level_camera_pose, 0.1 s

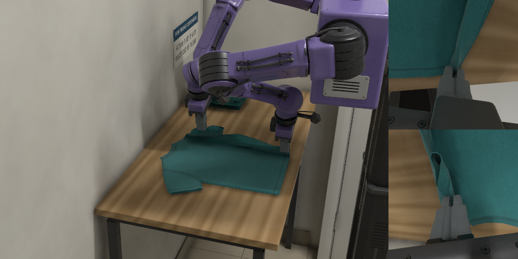R 31 757 1550, 8 97 24, -29 26 -92, 4. L 295 799 1482, 10 94 32, 28 -34 90, 5. Base. Camera 842, 0 45 90, 100 -1 0
R508689637508597524471526408004 L574700620510594532528466590005 B500500500

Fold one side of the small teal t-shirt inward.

R505691628509595530472531409005 L573700618512591539527459587006
